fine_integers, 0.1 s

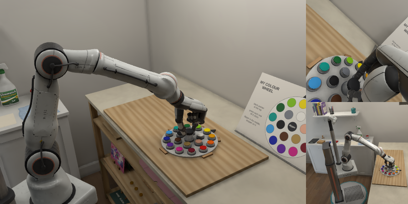R 587 -292 77, 0 -1 -100, 96 -28 0, 18, tips 21 40 176, 21 94 178, 9 64 89, -14 61 80, -31 59 72. Base. Camera -442 -905 805, 71 55 -44, 58 -81 -7
58672,-29201,7729,25122,18741,-34,1754,2144,3996,17595,2144,9370,17776,941,6390,8924,-1408,6086,7984,-3123,5933,7241,0,0,0

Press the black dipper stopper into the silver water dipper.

58637,-29152,7323,25127,18752,-40,243,2324,5993,17030,2472,7187,17171,942,6437,8875,-1472,6115,7948,-3090,5977,7201,5,-1,1
